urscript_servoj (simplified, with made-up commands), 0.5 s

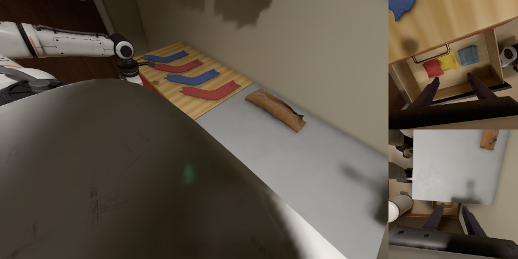R joints 106 53 -88 104 97 -96 -36, 472 -253 911, 14 1 -99, 99 -4 14, 57. L joints 69 114 -88 112 87 -73 -11, 222 582 729, -4 8 -100, -19 -98 -7, 88. Torso joints 221. Base. Head 50 55. Camera 116 55 1179, 37 44 -82, 77 -64 0
right: servoj([1.8550, 0.9290, -1.5428, 1.8228, 1.6990, -1.6771, -0.6244])
right: rq_move(142)
left: servoj([1.2109, 1.9874, -1.5398, 1.9559, 1.5125, -1.2803, -0.1946])
left: rq_move(80)
set_torso([0.221])
set_base([0.000, 0.000, 0.0000])
set_head([0.8717, 0.9612])

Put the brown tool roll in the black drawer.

right: servoj([1.8361, 0.8269, -1.5421, 1.7450, 1.7002, -1.6601, -0.5730])
right: rq_move(118)
left: servoj([1.2839, 1.9117, -1.2721, 2.0049, 1.6665, -1.6797, -0.3838])
left: rq_move(74)
set_head([0.8703, 0.9607])
